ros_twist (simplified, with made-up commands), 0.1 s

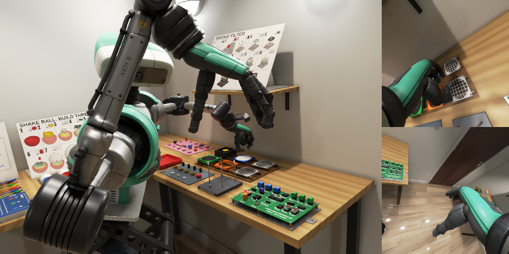R 299 -434 384, 0 -1 -100, 100 0 0, 96, tips 15 -12 123, 21 106 124, 4 106 125, -13 107 122, -28 104 102. L 482 230 112, 7 1 -100, -76 -65 -6, 15, tips 17 -26 106, 17 -69 108, 6 -43 74, -10 -41 66, -21 -39 59. Base. Camera 216 -901 486, 4 98 -21, 99 -6 -9

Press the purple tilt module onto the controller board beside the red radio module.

right_twist: {linear: {x: 0.000, y: 0.000, z: 0.000}, angular: {x: 0.00, y: 0.00, z: 0.00}}
right_gripper: {position: 0.096}
right_thumb: {thumb_x: 0.000, thumb_y: 0.000, thumb_z: 0.000}
right_index: {index_x: 0.000, index_y: 0.000, index_z: 0.000}
right_middle: {middle_x: 0.000, middle_y: 0.000, middle_z: 0.000}
right_ring: {ring_x: 0.000, ring_y: 0.000, ring_z: 0.000}
right_little: {little_x: 0.000, little_y: 0.000, little_z: 0.000}
left_twist: {linear: {x: -0.108, y: 0.270, z: 0.005}, angular: {x: 0.04, y: -0.03, z: 0.44}}
left_gripper: {position: 0.015}
left_thumb: {thumb_x: 0.000, thumb_y: 0.000, thumb_z: 0.000}
left_index: {index_x: 0.000, index_y: 0.000, index_z: 0.000}
left_middle: {middle_x: 0.000, middle_y: 0.000, middle_z: 0.000}
left_ring: {ring_x: 0.000, ring_y: 0.000, ring_z: 0.000}
left_little: {little_x: 0.000, little_y: 0.000, little_z: 0.000}
cmd_vel: {linear: {x: 0.000, y: 0.000}, angular: {z: 0.00}}
